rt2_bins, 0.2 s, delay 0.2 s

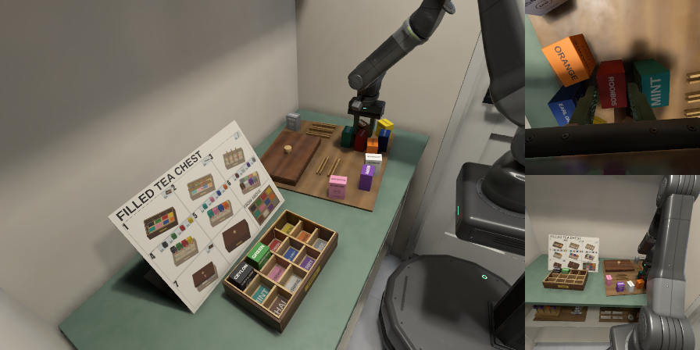R 485 -185 78, 0 0 -100, 99 -11 0, 41. Base. Camera 348 755 667, 41 -65 -64, -89 -45 -11

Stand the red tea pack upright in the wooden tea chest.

0 128 129 128 128 128 128 160 128 128 128
